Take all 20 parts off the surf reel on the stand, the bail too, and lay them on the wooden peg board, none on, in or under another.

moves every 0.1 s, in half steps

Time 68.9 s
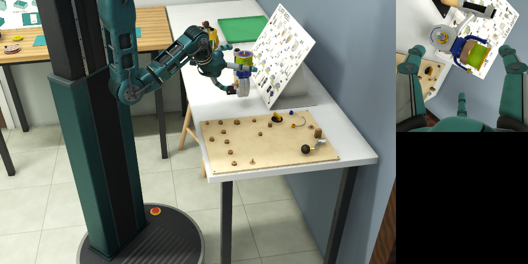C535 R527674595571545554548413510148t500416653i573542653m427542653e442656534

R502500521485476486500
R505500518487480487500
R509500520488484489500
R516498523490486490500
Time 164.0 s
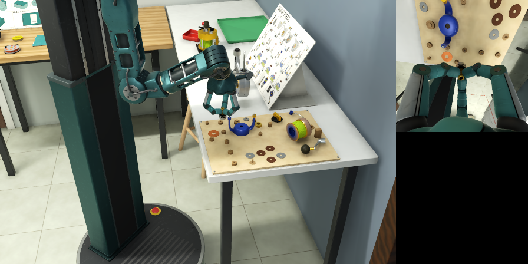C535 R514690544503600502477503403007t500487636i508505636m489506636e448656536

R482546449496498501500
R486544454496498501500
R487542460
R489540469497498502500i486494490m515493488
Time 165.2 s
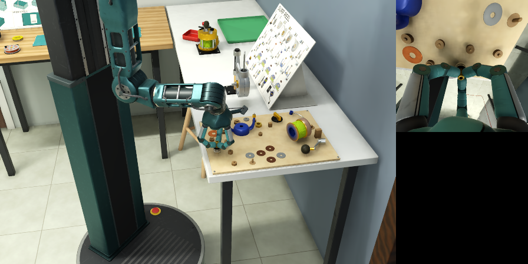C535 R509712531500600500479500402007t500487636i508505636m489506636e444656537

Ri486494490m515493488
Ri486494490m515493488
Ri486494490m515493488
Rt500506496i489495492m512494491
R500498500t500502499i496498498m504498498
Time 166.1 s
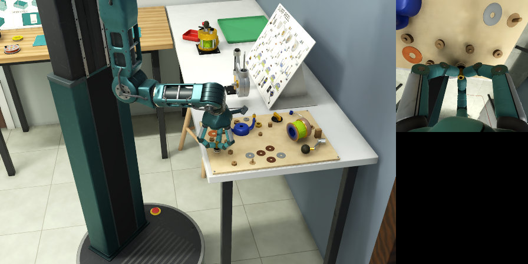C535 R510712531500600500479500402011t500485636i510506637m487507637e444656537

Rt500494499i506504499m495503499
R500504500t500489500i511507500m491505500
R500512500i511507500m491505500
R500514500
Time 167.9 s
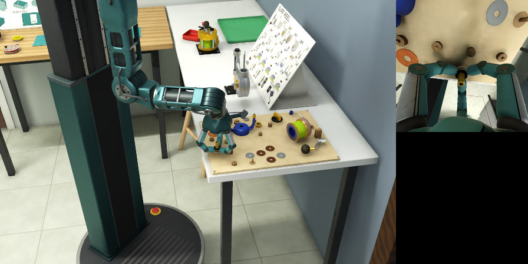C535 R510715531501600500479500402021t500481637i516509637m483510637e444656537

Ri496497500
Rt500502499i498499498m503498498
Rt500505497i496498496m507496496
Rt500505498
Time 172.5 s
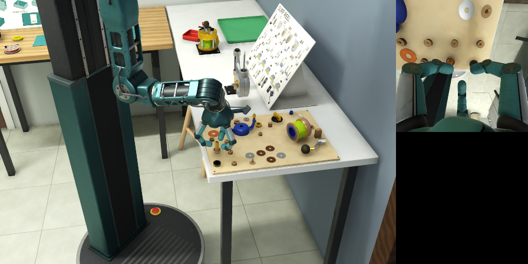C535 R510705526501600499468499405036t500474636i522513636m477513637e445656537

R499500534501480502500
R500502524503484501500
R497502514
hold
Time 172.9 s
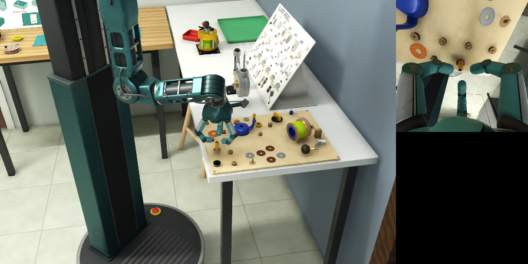C535 R510705531500600500480500402036t500473636i522513636m477513637e445656537

R500500500500500500500
hold
hold
R500510500
R500520500
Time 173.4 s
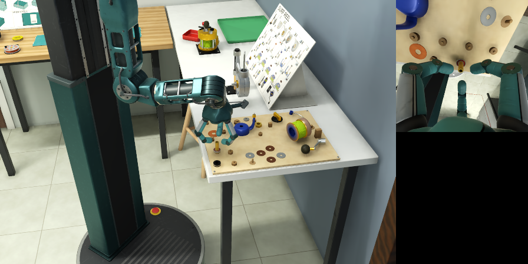C535 R510706531500600500480500402036t500473636i522513636m477513637e445656537

R500528500
R500530500
R500530500
R500528500
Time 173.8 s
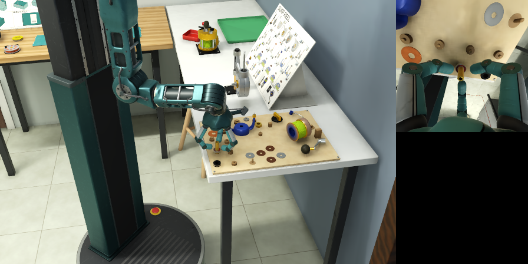C535 R510713531500600500480500402036t500473636i522513636m477513637e444656537

R500524500
R500518500
R500514500
R500512500
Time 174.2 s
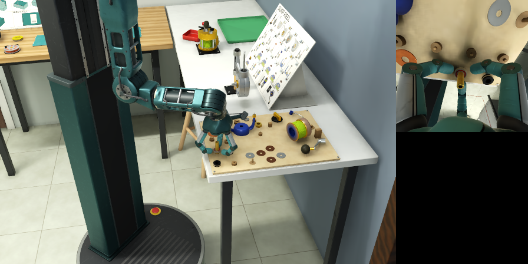C535 R510717531500600500480500402036t500473636i522513636m477513637e444656537

hold
R500502500
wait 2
Rt500506500i496498500m505497499
hold
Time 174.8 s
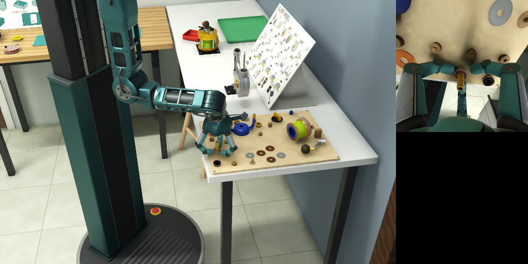C535 R510718531500600500480500402034t500475636i522513636m478513637e444656537

Rt500505500i496498500m504497500
Rt500503500i496498500m504498500
Rt500503500i496498500m504498500
Rt500500501i496498500m502499500
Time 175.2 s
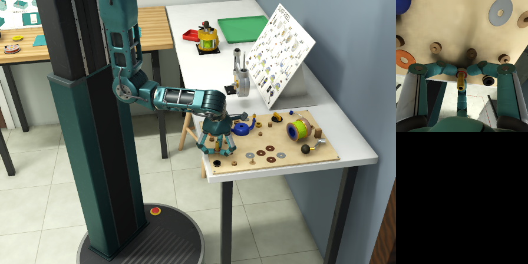C535 R510718531500600500480500402022t500480637i516509636m483510637e444656537

Rt500498500i496498500m499500500
Ri496498501
Rt500502499i499499499m502499499
Rt500505498i497498497m506497497
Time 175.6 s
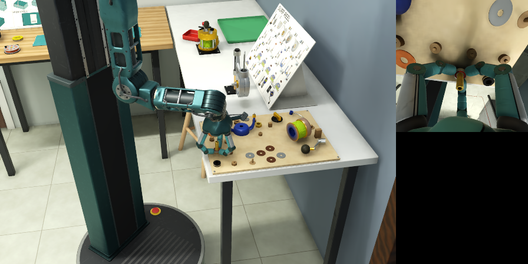C535 R510718531500600500480500402021t500479637i514508636m483510637e444656537

Rt500506497i496498496m507496496
Rt500505498
hold
hold
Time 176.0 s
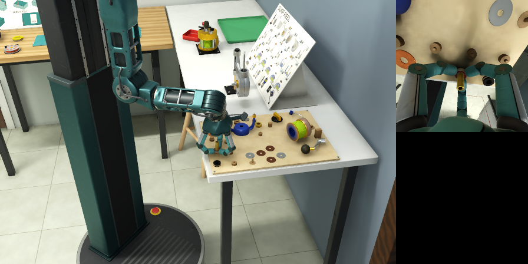C535 R510718531500600500480500402019t500481636i513508635m484509636e444656537

R500492500m506497497
R500482500
R500470500
R500464500
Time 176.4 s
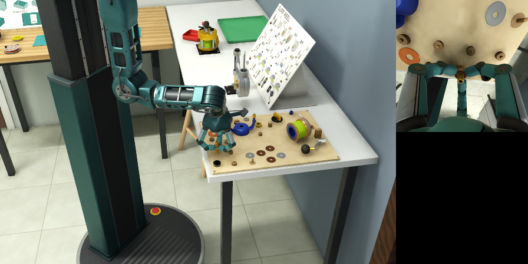C535 R510713531500600500480500402019t500481637i513508635m484509636e444656537

R500460500
R500458500
R502460499499502498500
R508464497499506498500
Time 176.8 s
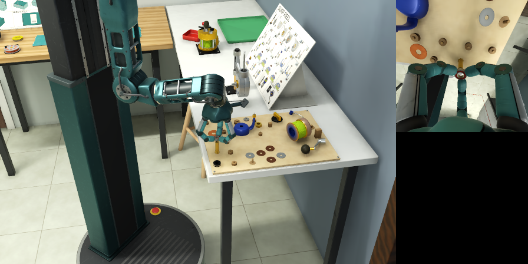C535 R510705531501600500479500402019t500481637i513508635m484509636e444656537

R527484486500510500500
R545506477501512502500t500505497i497498499m507497497
R550522471501512502500m507497497
R547528473500512500500m507498497
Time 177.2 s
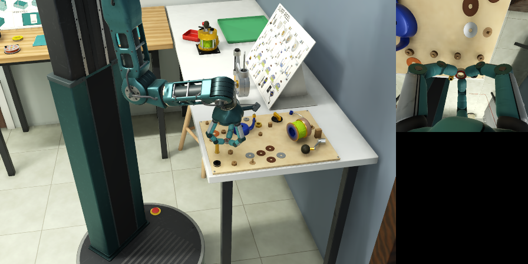C535 R517705527500600500471500404019t500481636i514508636m484509637e452656534

R536532478499512498500i496498498m507497496
R528532484499510498500t500505496i495497497m508497495
R518532490500508500500t500506496m509497494
R512532492i494497496m509497494
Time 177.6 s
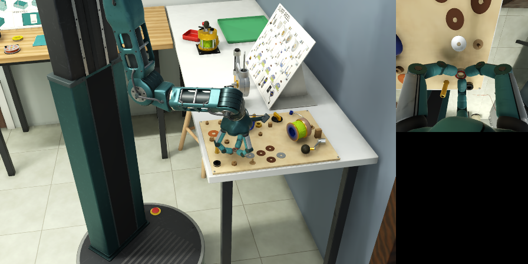C535 R524713523500600500464500407019t500481636i513508636m484509636e457656532

R505532497500502500500m509497494
R502526499m509497495
R498520501i494497497m509497495
R498514501i494497497m509497495
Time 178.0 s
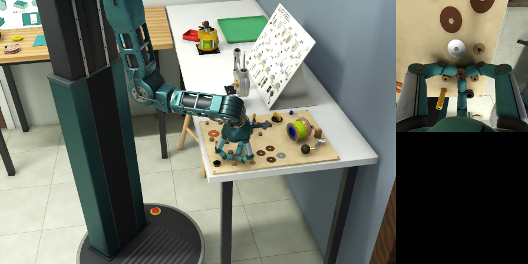C535 R525718523500600500463500407019t500481636i513508636m484509636e457656532

R500508500i494497497m509497495
Rm509497494
Rm510497494
Rm510497494
Rt500504498i496498498m507498496
Rt500502499i498499499m503499499
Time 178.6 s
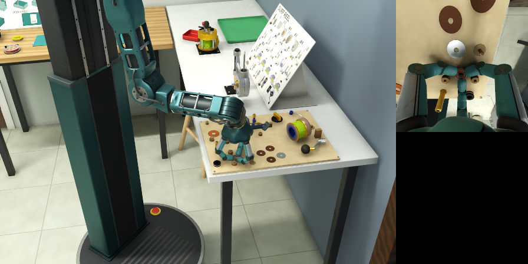C535 R525719523500600500463500407019t500481636i513508636m484509636e457656532

R500496500t500499500i501500500m499500500
R500486500t500499500i501501500m499501500
R498474501t500498500i502501500m498501500
R500466507495498496500t500498500i502501500
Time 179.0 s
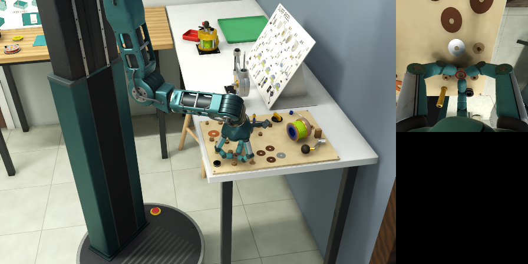C535 R525716523500600500463500407022t500479636i515508636m482510637e457656532

R502460513487492492500t500498499m499501499
R502458525481488486500t500500499i503502500
R506458537478486481500t500501500i503502500
R507460553474482476500
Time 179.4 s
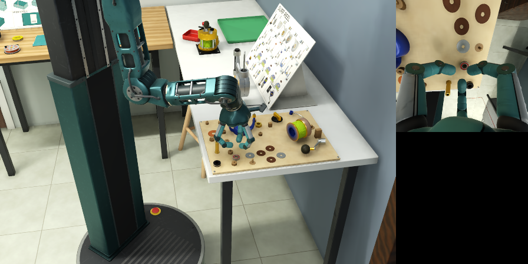C535 R526707528510599487470491405026t500478636i518510636m481511636e451656535

R509460566472480473500t500500501
R505460582470476470500
R501464594470472467500
R496472597474468465500
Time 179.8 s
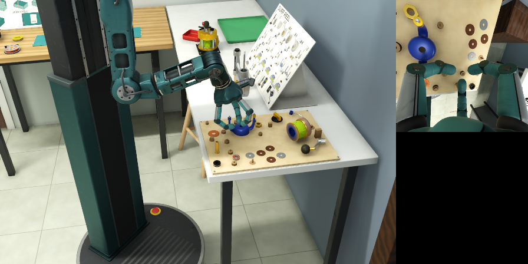C535 R527699541531591472481477405027t500478637i519511637m481511636e440656536

R491478598475468464500
R486486597478466464500
R483492596478464464500
R480498591481464465500
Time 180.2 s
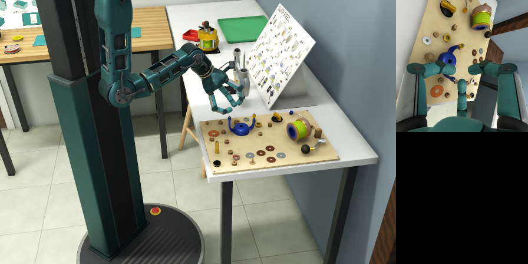C535 R526694562561572467496462408027t500478637i519511637m481511636e436655528

R479504587482464466500
R479508582483466468500
R481508578485468467500
R483510572486470469500
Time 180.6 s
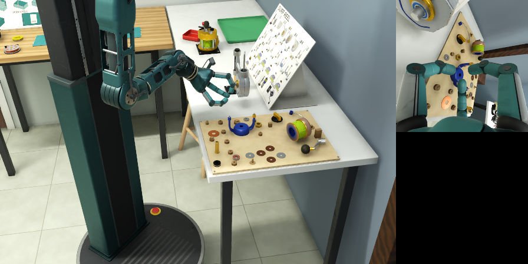C535 R522695583586546479508447416027t500478637i519511637m481511636e439655524

R484510566488472472500
R488510561491474472500
R493510553491476472500
R495508547492478474500
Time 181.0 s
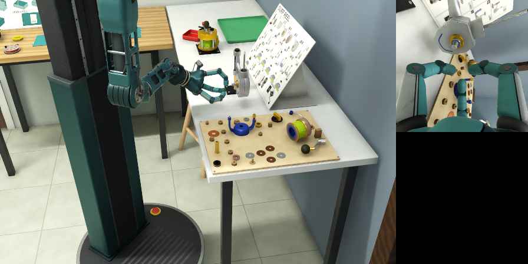C535 R520696597597525494511438422027t500478637i519511637m481511636e443656527

R500506539493480476500
R504504531493482478500
R507504524494482480500
R508504516495484482500
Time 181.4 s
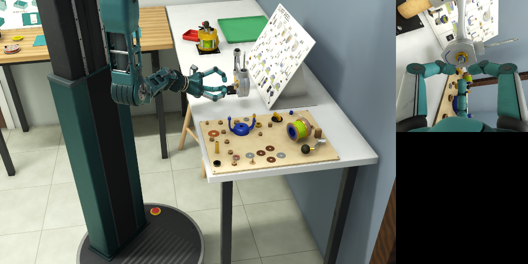C535 R521697605599508507510432427027t500478637i519511637m481511636e444656530

R513502508495486486500
R522500507496490491500
R531500506498494494500
R532500505
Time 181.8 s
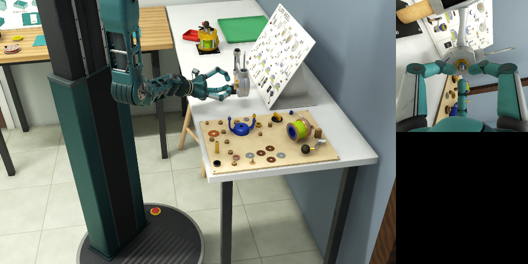C535 R525697607599500514510429430027t500478637i519511637m481511636e444656532

R528502503
R521500503
R514500503
R507500500
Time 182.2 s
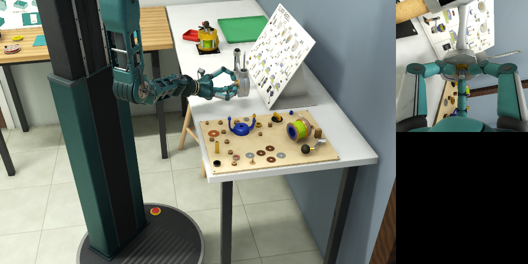C535 R530697607599500515510429430027t500478637i519511637m481511636e445656535

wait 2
R500500500
hold
Rt500505500i496497500m504498501
hold
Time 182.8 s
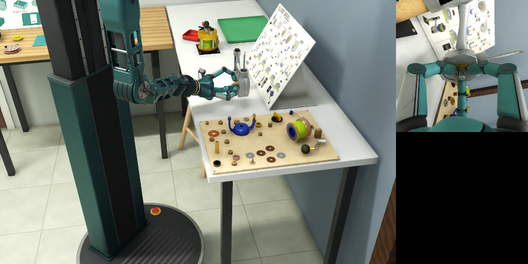C535 R530697607599500515510429430026t500479637i518511637m482511636e446656535

Rt500502500i499500500m504498500
Rt500501499i498499499m501500500
Rt500510493i486492490m513493491
Rt500517487i478487481m521488481
Rt500519486i476486479m523487479
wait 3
R500500500
hold
R497500499
hold
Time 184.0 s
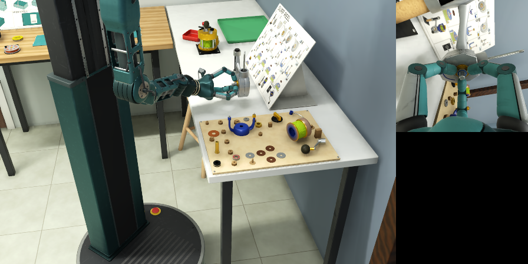C535 R530697608599500515510429430023t500480637i518510638m484509637e445656535

Rt500520485i474485477m524486477
Ri475485477
Rt500521484i473485475m526485475
R496500498t500523481i471483471m528484471
R494500499t500525479i469482467m530483467
hold
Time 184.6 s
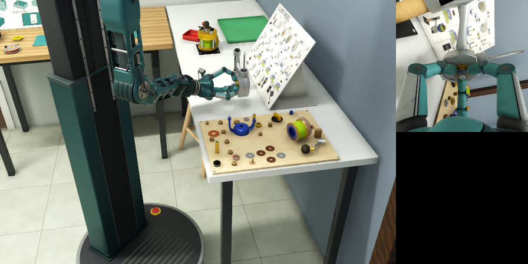C535 R530697608599500515510429430023t500480638i518510638m484509637e445656535

hold
hold
R494500499
R492500498
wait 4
R489500498
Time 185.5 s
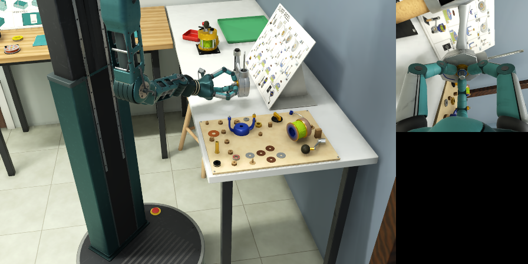C535 R530697607599500515510429430023t500480638i518510638m484509638e445656534

hold
hold
hold
hold
R487500499
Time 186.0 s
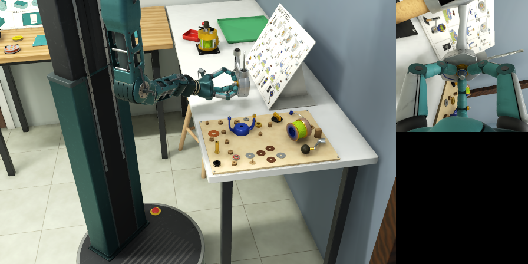C535 R530697607599500514510429430023t500480638i518510638m484509638e445656534

R486500497
Rm527485470
Rm525485472
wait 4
R486500497
hold
hold
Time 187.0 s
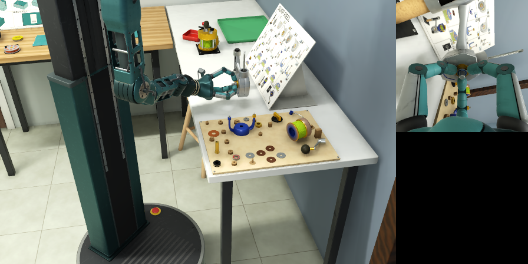C535 R530697607599500514510430430020t500480638i518510639m487507636e445656534

R484500498
R483500497
Rt500525477i469482465m525486473
hold
R483500497
hold
R481500496
hold
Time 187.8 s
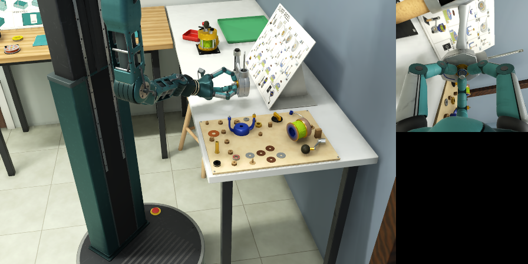C535 R529697607599500515510430430020t500481638i518510639m487507635e445656534

Ri469482466m525485472
Rt500523479i470483468m524486475
Rt500520483i474485474m521488481
Rt500518485i476486477m518489484
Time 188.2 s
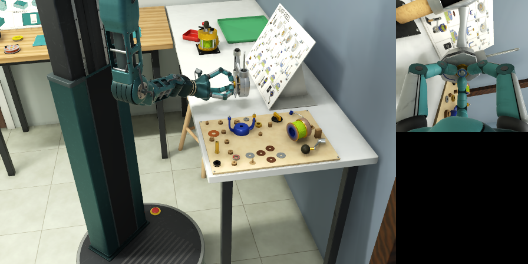C535 R527697607599500515510429430020t500481638i518510639m487507635e445656533

Rt500520482i473485473m521488480
Rt500521481i472484471m522487479
R496500501t500518484i475486476m519489483
R489500498t500515488i479488482m515492489
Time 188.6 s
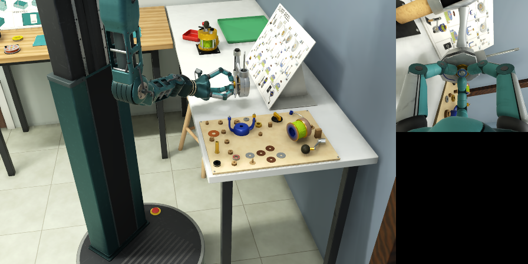C535 R527697607599500515510429430020t500481638i518510639m487507635e445656533

R481500496t500511491i484491487m510494493
R473500496t500509493i487492489m507496495
R467500494502504506500t500508493i488493490m506496496
R464498490503510512500t500507494i489493491m505497496
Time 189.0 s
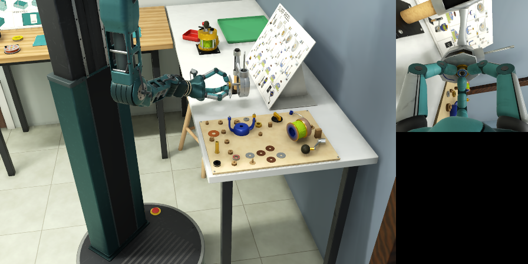C535 R522697606599501514510430430020t500480638i518510638m487507635e444656530

R470496489506514520500i489494492
R479498483506518527500t500507495i490494492m505497497
R484496472506522534500m504497497
R487496463508524540500t500507496
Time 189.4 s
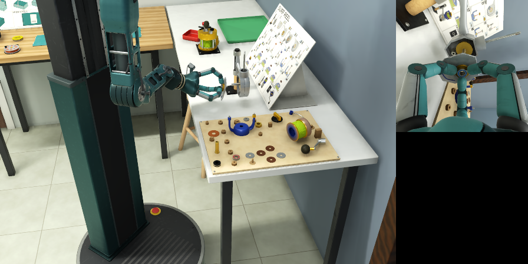C535 R516697602598521501514436425020t500480637i518510638m487507635e444656527

R491496451506526544500
R494496441505528547500t500508495i489493492m505497497
R498496433507528546500i488493491m506496496
R499498428507528546500t500509494
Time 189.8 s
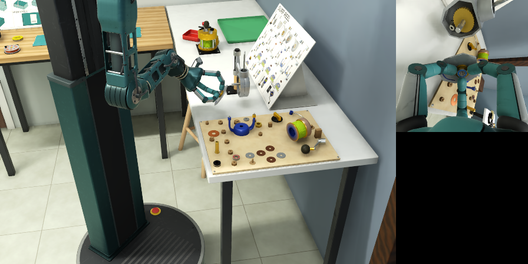C535 R514697589584553485519446418020t500480637i518510638m487507635e440655524

R501498427507528546500m507496496
R501500427509528545500
R501502427509526542500
R502504428510524539500
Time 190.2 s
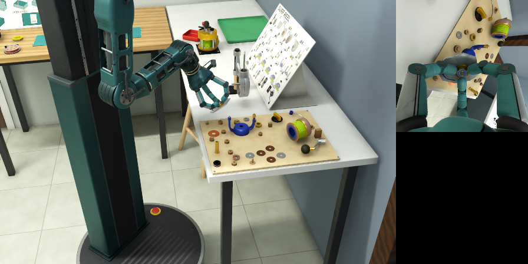C535 R513698572557578475519458411020t500480637i518510638m487507635e436655527

R503506430512524535500
R503510433512522533500
R499514435512520533500
R500516440513520530500
